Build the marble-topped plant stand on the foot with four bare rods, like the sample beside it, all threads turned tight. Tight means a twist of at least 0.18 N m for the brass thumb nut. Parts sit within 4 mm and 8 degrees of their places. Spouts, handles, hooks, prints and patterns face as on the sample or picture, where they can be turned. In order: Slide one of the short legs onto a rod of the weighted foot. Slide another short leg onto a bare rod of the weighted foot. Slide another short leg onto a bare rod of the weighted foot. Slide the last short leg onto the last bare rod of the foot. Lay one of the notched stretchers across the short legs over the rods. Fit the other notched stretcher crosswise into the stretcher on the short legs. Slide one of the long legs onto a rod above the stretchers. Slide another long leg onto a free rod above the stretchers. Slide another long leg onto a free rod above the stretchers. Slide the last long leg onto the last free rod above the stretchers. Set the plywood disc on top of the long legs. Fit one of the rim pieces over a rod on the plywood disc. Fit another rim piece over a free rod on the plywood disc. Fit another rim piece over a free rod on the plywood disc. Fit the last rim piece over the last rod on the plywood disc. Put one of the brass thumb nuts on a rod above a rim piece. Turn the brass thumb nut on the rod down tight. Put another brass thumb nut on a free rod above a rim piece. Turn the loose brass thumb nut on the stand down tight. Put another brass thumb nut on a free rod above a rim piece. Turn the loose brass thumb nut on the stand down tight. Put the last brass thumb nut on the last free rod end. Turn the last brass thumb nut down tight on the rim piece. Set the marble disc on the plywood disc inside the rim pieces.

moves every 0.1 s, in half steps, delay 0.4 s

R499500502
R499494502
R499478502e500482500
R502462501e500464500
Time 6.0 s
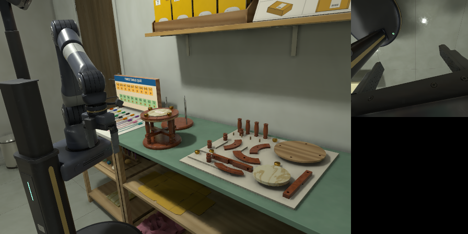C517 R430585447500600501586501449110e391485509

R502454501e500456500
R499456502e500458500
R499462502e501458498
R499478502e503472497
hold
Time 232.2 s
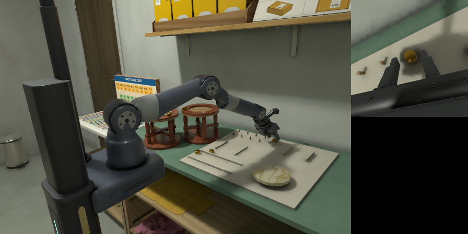C517 R622637559553577536556500417042e526550503

R498498499500500500460
R498498499500500500460
R498498499500500500460
hold
hold
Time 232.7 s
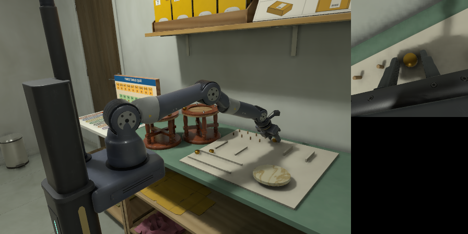C517 R623638560553577536556500417040e527553503

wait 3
R498482499
R496462500501496498500
R479438504501484498500
R458426508500472500500
R435422516500458500500
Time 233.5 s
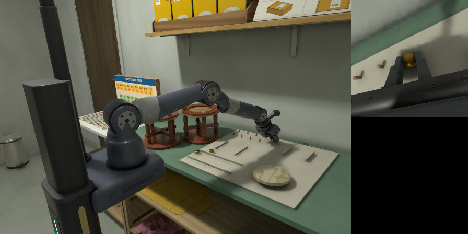C517 R623638560553577535556500417025e527552503

R419432520499446502500
R403434524499432502500
R388436525500424500500
R379438525502418501500
R374440526501414503500
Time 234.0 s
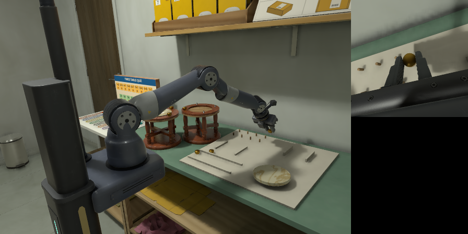C517 R613621562543577548574500433025e523530500

R370444524499412502500
R368448521500412500500
R370452517499412502500
R371456515499412502500
R371460515499412502500
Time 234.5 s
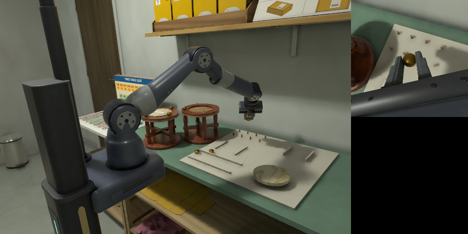C517 R582605569500577564600500499025e517516497

R376464511499414502500
R387474508499420502500
R399484506499430502500
R428498505499448502500
R461506500500470500500
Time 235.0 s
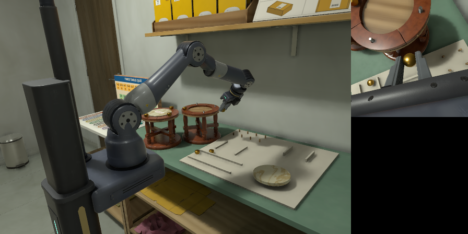C517 R548593574454577545570500572025e511513505

R483506497500486500500
hold
hold
hold
hold
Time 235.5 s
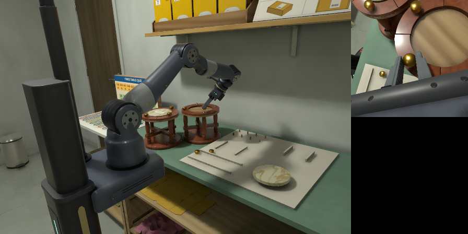C517 R529591575438577518528500596025e506515512

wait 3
R499500497
R499504497
R499508497
R499510497
R499510497
R499510497
R498506499
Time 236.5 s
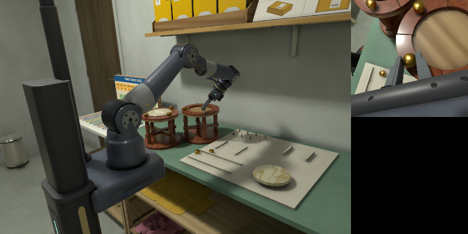C517 R529592575438577518528501596025e507516512

R499498497
hold
hold
hold
hold
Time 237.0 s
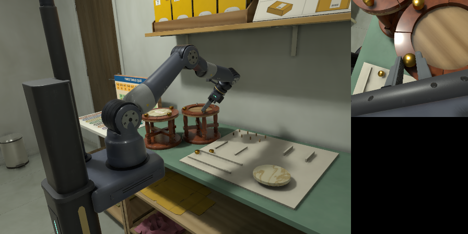C517 R529594575438577518528501596025e507517513

hold
R499498497500500500513
hold
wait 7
R498500499499500495500
R498500499496500486500
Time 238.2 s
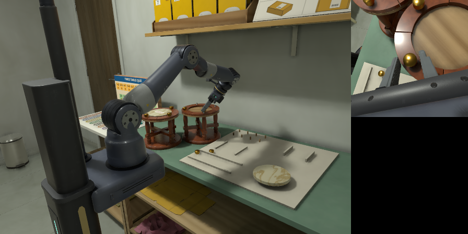C517 R529594575438577518528501596038e507517513

R499500497494500478500
R499502497491500472500
R501502498490500466500
R501502498489500463500
R501502498490500462500
R501502498490500462500
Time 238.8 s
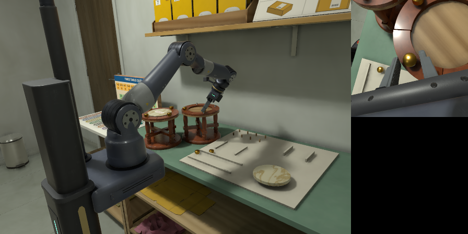C517 R529595575453587513529501596038e502511513

R502500497489500463500
R502500497490500466500
R501500498491500472500
R499498497492500477500
R500498496496500486500
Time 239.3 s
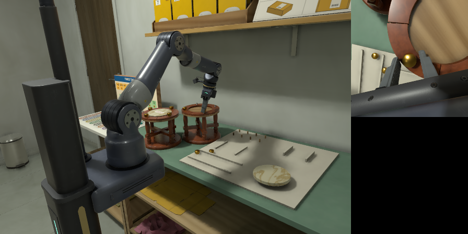C517 R530596575482598505529501596038e492501513

R499498497
hold
R499498497500500500462
R499498497
hold
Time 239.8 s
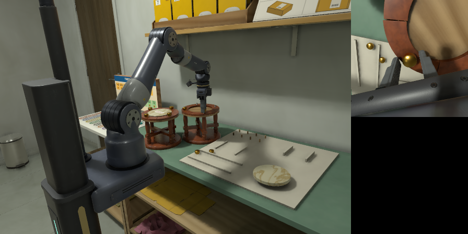C517 R530596575499600500529501596038e486498514

hold
hold
hold
R499498497500548500500
R499498497500598500500
R499498497500616500500
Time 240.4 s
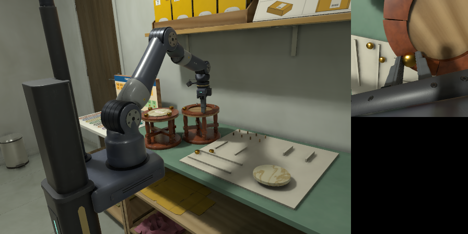C517 R530596575499600499529501596025e486498514

R499500497500616500500
R499500497500616500500
R499500497500618500500
R499500497500618500500
R499500497500616500500
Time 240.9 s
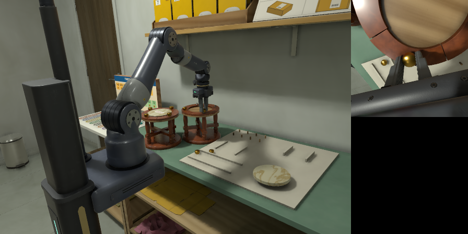C517 R530596575500600500588501548025e486498514

R499500497500616500500
R499500497500616500500
R499500497500618500500
R499500497500618500500
R499500497500616500500
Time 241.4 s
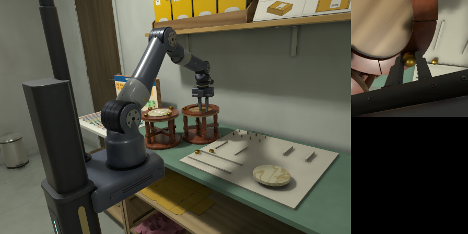C517 R530596575500600500577500436025e486498514

R499500497500616500500
R499500497500618500500
R499500497500618500500
R499500497500618500500
R499500497500616500500
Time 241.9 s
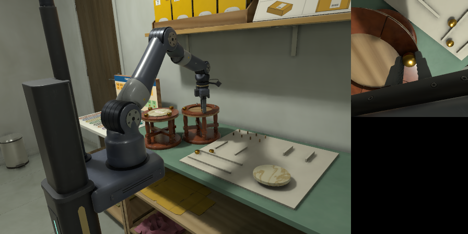C517 R530596575500600499489499401025e486498514

R499500497500616500500
R499500497500618500500
R499500497500616500500
R499500497500610500500
R499500497500576500500
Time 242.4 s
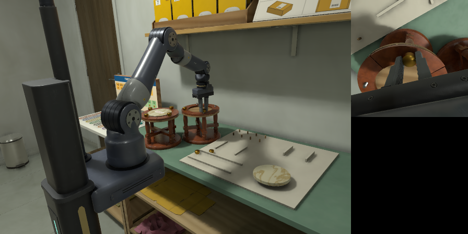C517 R530596575500600499407499464025e486499514

R499500497500540500510
R499500497500514500500
hold
hold
hold
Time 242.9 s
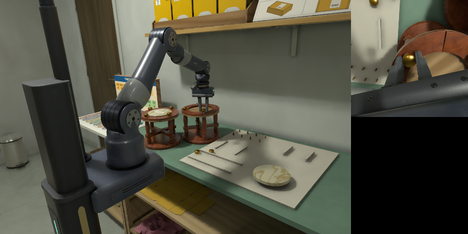C517 R530596575499600499409500541028e486499514

hold
R499498497500450500500
R499498497500400500500
R499498497502380501500
R501498498502380501500
R501498498500382500500
R499498497500380500500
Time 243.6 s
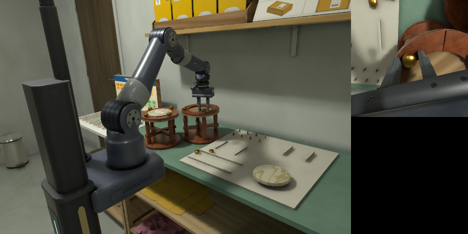C517 R530596575500600499402500519035e486499514

R498498499500378500500
R499498497500378500500
R499498497502380501500
R499498497502380501500
R499498497500382500500
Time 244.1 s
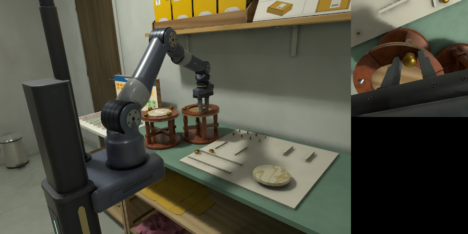C517 R530596575499600499440499420035e486499514

R499498497500380500500
R499498497500378500500
R499498497500380500500
R499498497500382500500
R499498497500380500500
